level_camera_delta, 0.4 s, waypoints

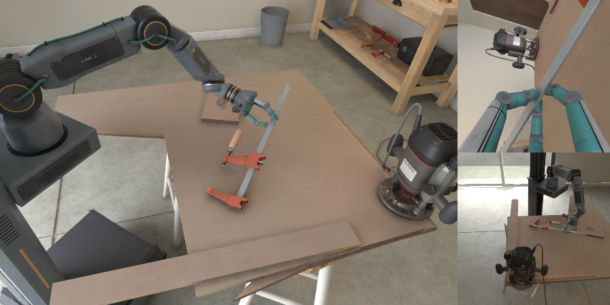R 178 664 919, 86 24 -45, -7 93 37, 12, tips 0 0 142, 14 15 149, -13 15 148. Camera 1553, 2 67 74, 100 -3 0

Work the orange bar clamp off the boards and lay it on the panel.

R508573519487485525488t500513492i494487496m504488497
